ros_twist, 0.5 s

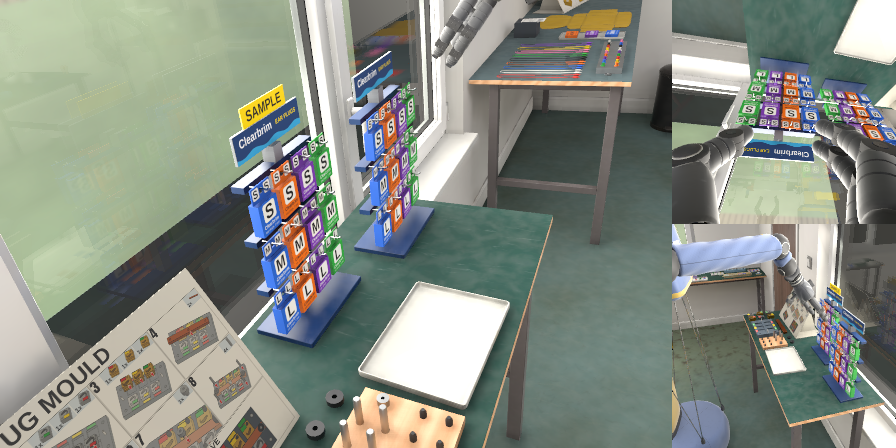R 799 -472 443, 54 13 -83, -24 97 0, 80, tips 0 -52 177, 15 51 179, -15 50 179. Base. Camera 325 494 692, 57 -65 -50, -80 -59 -13

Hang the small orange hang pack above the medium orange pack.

finished: true
